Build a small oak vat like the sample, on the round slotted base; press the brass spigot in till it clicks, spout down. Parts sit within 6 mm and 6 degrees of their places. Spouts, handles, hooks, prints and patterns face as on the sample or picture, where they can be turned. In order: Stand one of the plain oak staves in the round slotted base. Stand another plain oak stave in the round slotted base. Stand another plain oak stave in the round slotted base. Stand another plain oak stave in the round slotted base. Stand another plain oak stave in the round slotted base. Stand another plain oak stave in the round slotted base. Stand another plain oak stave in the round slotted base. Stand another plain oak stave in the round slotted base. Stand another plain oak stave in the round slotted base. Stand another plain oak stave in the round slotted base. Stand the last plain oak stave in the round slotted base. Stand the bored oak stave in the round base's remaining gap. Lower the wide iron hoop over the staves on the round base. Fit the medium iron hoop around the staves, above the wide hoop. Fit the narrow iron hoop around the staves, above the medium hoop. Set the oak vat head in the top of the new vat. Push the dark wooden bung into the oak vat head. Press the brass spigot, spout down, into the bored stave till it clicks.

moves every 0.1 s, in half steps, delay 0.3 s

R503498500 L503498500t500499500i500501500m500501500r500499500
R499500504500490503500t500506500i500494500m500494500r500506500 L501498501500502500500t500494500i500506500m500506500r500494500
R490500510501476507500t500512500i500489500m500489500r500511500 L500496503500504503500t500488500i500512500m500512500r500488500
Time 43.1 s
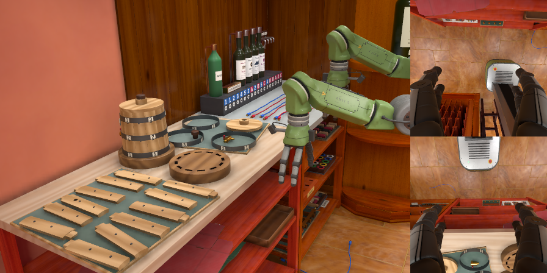C521 R613611593500600500446500416126t518426647i518574647m482574647r482426647e685576591 L562633520500600500554500584126t518574647i518426647m482426647r482574647e636590509

R472498523504450516500t500511500i500489500m500489500r500511500 L499494507499508504500t500489500i500512500m500512500r500488500
R452496537509420523500t500509499i500490499m500490499r500510499 L497492511499514504500t500491500i500511500m500511500r500489500
R435494549517402531500t500506500i500489500m500489500r500511500 L493490518497522506500t500494500i500511500m500511500r500489500
R424492557526396537500t500505500i500489500m500489500r500511500 L490488521497528509500t500495500i500511500m500511500r500489500
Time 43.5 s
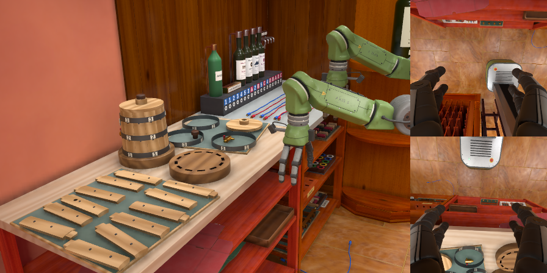C521 R612611595497600500456499410114t518435647i518565647m482565647r482435647e685577591 L562633520499600500556501583114t518565647i518435647m482435647r482565647e636590509

R417486561537398539500t500505500i500488500m500488500r500512500 L486484526496534510500t500495500i500511500m500511500r500489500
R416478566546404542500t500507500i500489500m500489500r500511500e500518508 L486480531494538511500t500493500i500511500m500511500r500489500
R414468570554414542500t500508500i500489500m500489500r500511500 L485480533493540513500t500492500i500511500m500511500r500489500
R416462574562422542500t500508500i500495500m500495500r500505500 L486480531493540513500t500491500i500505500m500505500r500495500
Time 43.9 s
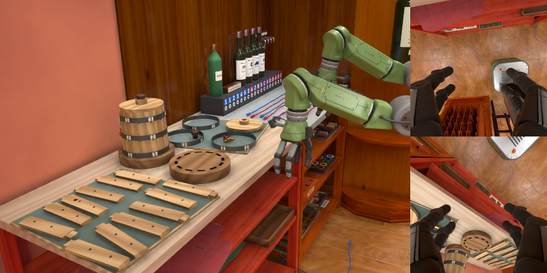C521 R597610605474596504523510403093t518443647i518552647m482552647r482448647e682582593 L560631524494600499568505573092t518556647i518448647m482448647r482552647e636591510

R423452581572434541500t500508500i500495500m500495500r500505500 L485480533492542514500t500491500i500505500m500505500r500495500
R430444588578446538500t500509500i500496500m500496500r500504500 L483480534490542513500t500491500
R443434598584464532500t500498500i500498500m500498500r500502500 L485480533489542511500t500502500
R460426606588480528500t500506499i500486498m500486498r500514498 L483478531489542511500t500494499i500515498m500515498r500485498
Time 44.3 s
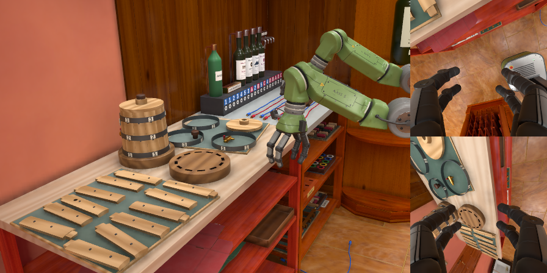C521 R578603620443581514563554444073t518453647i518542647m482542647r482458647e681585596 L556627530485599496585515550072t518547647i518459647m482459647r482541647e635593512

R481418610588494522500t500503500i500499500m500499500r500501500 L483480534487542513500t500497500i500501500m500501500r500499500
R498410610588504516500t500505500 L483480534486540511500t500491499i500509499m500509499r500491499
R511402603589514512500 L485480533483540511500t500499500i500494500m500494500r500506500
R520394590589518509500t500501500 L485480533483540511500i500495500m500495500r500505500
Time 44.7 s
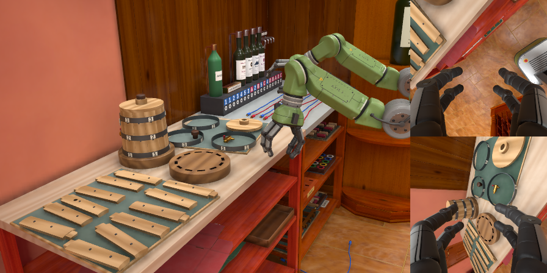C521 R566589641424552538556583500059t518458646i518534646m482534646r482466646e681589597 L552623537475597494594526521058t518541647i518467646m482467646r482533646e633594514

R524384569592518506500t500501500 L485480533483540511500
R526378548596518502500 L483480531483540511500
R520376517602514497500 L483480531482538510500
R508380486603508489500 L485480533480538509500
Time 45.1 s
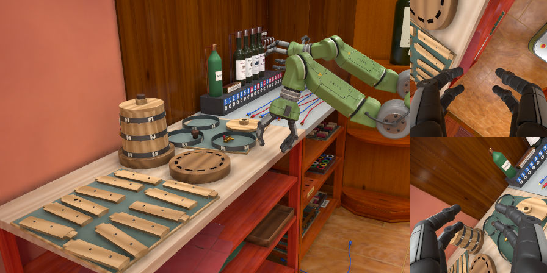C521 R568568662425514565553572545060t518461647i518538647m482538647r482462647e681591598 L548619544465593492594534490058t518538646i518464646m482464646r482536646e631595517

R491398455606500481500 L485480533479538510500
R477418429607494474500 L483482531479538510500
R465448410606490467500 L486482531479538507500
R458472397603486464500 L490484527479538504500e487506518
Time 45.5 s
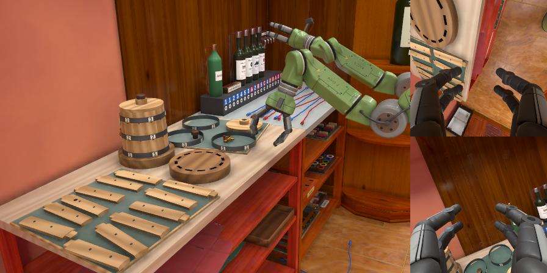C521 R570542664430470564559525577060t518462647i518538647m482538647r482462647e680594599 L544615551457590490584536460060t518538647i518462646m482462646r482538646e629596521

R457498393600484461500 L496486524480538503500
R458524394600486458500 L499486521482538499500
R463554410599490451500 L504490518483538494500
R467582434596494446500 L509492514486538492500
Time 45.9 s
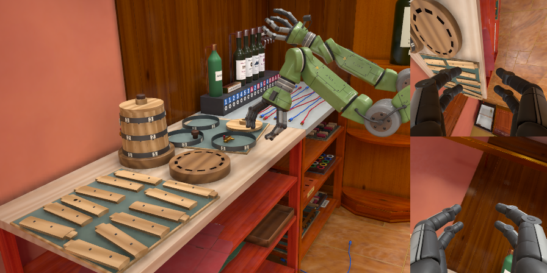C521 R562532645417453529551454573060t518462647i518538647m482538647r482462647e681590599 L540612557450586489568531434060t518538647i518462646m482462646r482538646e627596524

R474604466589500439500 L511496511487540490500
R484618499582508434500e500474503 L516496510487542487500
R499620527575512433500e494490506 L517498508489542486500
R514616548569516433500e492496506 L518498507490542487500
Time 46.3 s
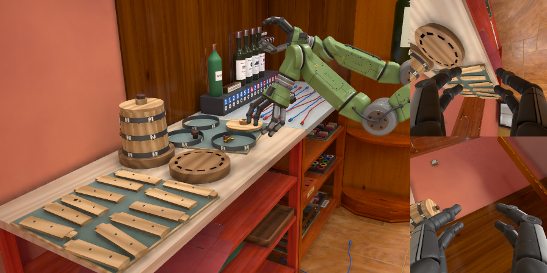C521 R554546628403476498522406525060t518462647i518538647m482538647r482462647e683582599 L541610561451587493548520415060t518538647i518462646m482462646r482538646e625596526

R533608563567516432500e493496504 L517498508491542489500
R550602569565514429500e493494504 L517498508491542489500
R565594562562504426500e490496504 L517498508491542489500
R577586545560492422500e489498506 L518498507493542490500
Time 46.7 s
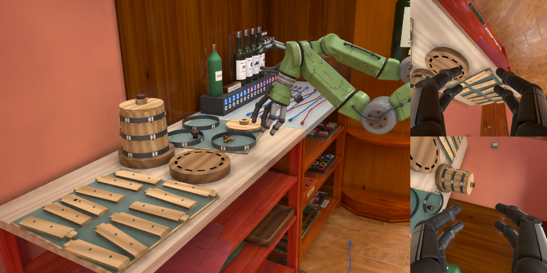C521 R554571634403522507477406473060t518462647i518538647m482538647r482462647e683579600 L544610563457591500521510403060t518538647i518462646m482462646r482538646e624595526

R585580522559472420500 L518498510496544490500
R588572499552452419500e489498506 L517498508496544490500
R586562481543434422500e489494506 L516498507496540493500
R583552470538420425500 L514500506497536494500
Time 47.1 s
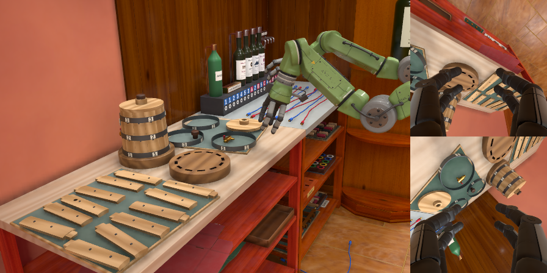C521 R568592646425561525439450439060t518462647i518538647m482538647r482462647e682579600 L548610565465594506491504400060t518538647i518462646m482462646r482538646e624594525

R582544466532410430500e492494503 L513498507499532496500
R576536463526406439500 L511498506499524496500
R559526469518418453500 L509498503499516499500
R539514477510440470500 L507498501500510500500
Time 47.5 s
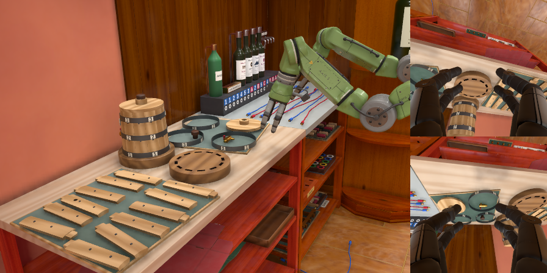C521 R586605643454587520465503406060t518462647i518538647m482538647r482462647e681578601 L551610567473595513464502407060t518538647i518462646m482462646r482538646e623593525

R523508486503464483500 L506498500500506500500
L503498500
hold
hold
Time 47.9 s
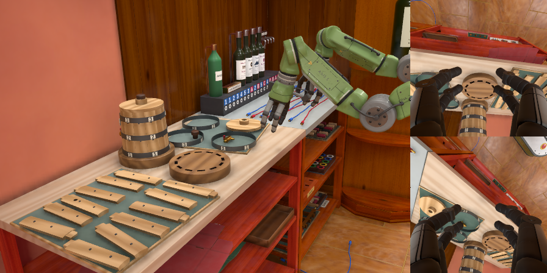C521 R598610638472595513517518403060t518462647i518538647m482538647r482462647e681577600 L552610568475596515454502411060t518538647i518462646m482462646r482538646e623593525

hold
hold
hold
R503498497 L504496499
hold
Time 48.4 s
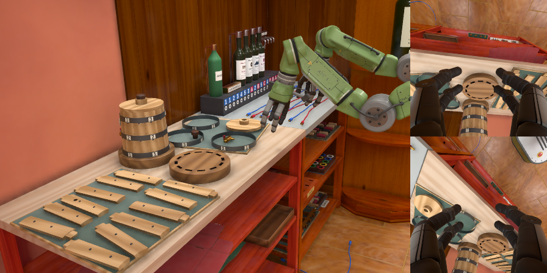C521 R598610638474596511521517404060t518462647i518538647m482538647r482462647e681577601 L552610568475596515453502412060t518538647i518462646m482462646r482538646e622593525

R503498497
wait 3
B501504498
B504510495
B507518492
B510525489
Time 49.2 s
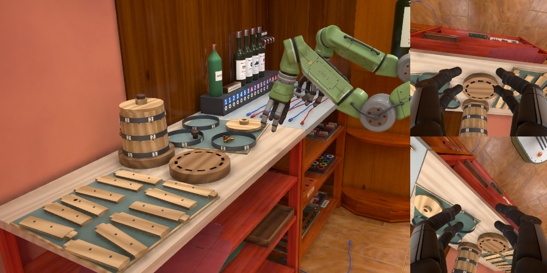C521 R598610637474596511521517404060t518462647i518538647m482538647r482462647e681577601 L552610568475596515453502411060t518538647i518462646m482462646r482538646e623592525

B513532487
B515539484
B517545481
B520550478
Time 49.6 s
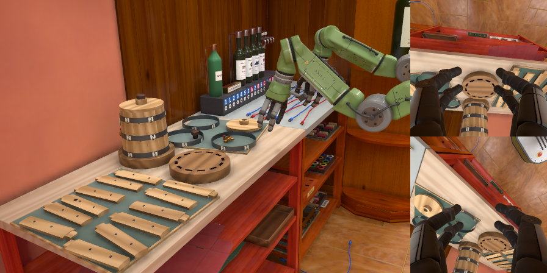C521 R596610636474596512519517403060t518462647i518538647m482538647r482462647e677577597 L548610567475596515452501412060t518538647i518462646m482462646r482538646e617592522

B522554476
B524558474
B525561473
B526564472
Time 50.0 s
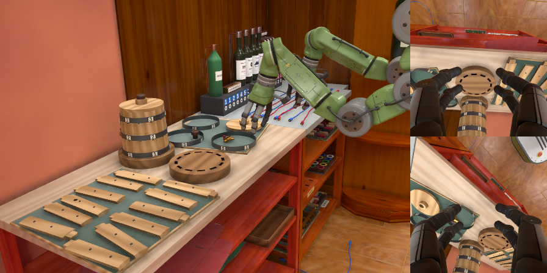C521 R585610629474596513514517402060t518462647i518538647m482538647r482462647e664577587 L534610564476596517447502415060t518538647i518462646m482462646r482538646e600592515

B527566471
B528568470
B528568470
B527568470
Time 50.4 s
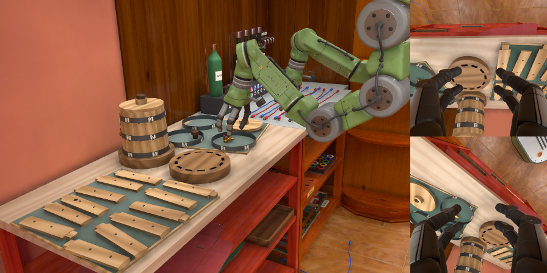C521 R570610622475596515506517402060t518462647i518538647m482538647r482462647e646577574 L514610561478596518441502419060t518538647i518462646m482462646r482538646e577592507

B527567470
L504498499 B526565471
B525562473
B524558474
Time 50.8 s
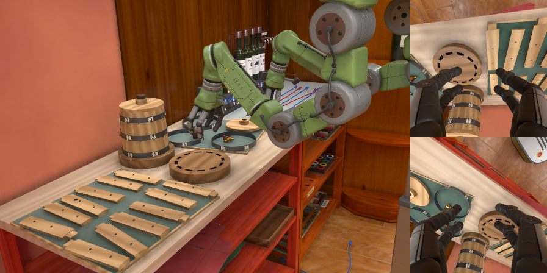C521 R552610615477596517498517402060t518462647i518538647m482538647r482462647e625577561 L491610559480596520434502425060t518538647i518462646m482462646r482538646e550592500

B522555476
B520550478
B518545481
B516539483
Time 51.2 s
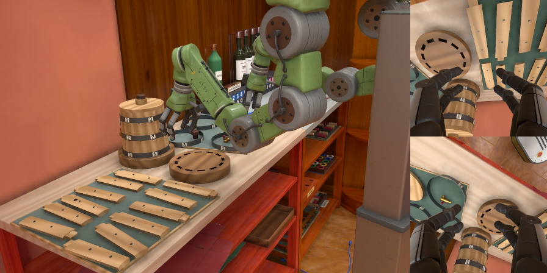C521 R536610610479596519490517402060t518462647i518538647m482538647r482462647e604577550 L471610558481596522428502430060t518538647i518462646m482462646r482538646e524592496

B513532485
B510525488
B507519492
B504512495
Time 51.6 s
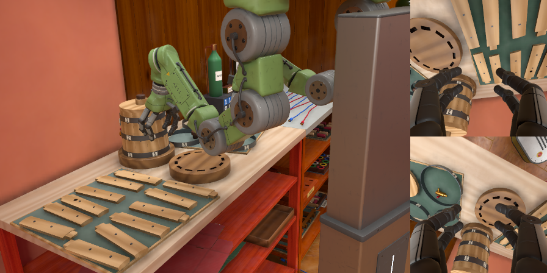C521 R523610608480596520485517403060t518462647i518538647m482538647r482462647e588577543 L455610560483596523424502434060t518538647i518462646m482462646r482538646e506592494

hold
hold
hold
hold
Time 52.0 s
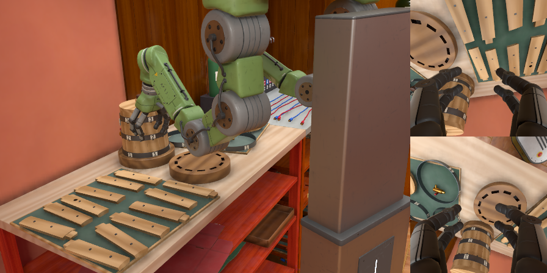C521 R518610607480596521482517403060t518462647i518538647m482538647r482462647e581577541 L449610561483596523423502437060t518538647i518462646m482462646r482538646e497592493

hold
hold
hold
hold
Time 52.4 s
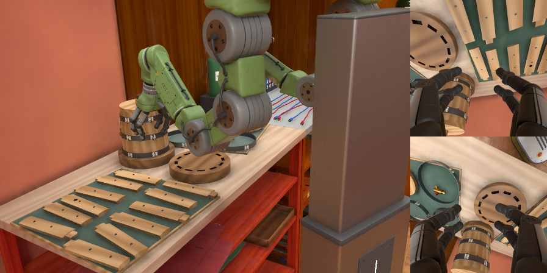C521 R519610607480596521482517403060t518462647i518538647m482538647r482462647e581577541 L450610561483596523423502437060t518538647i518462646m482462646r482538646e497592494

hold
R504498499
Lt500499500i500501500m500501500r500499500
L508506497499498499500i500502500m500502500r500498500
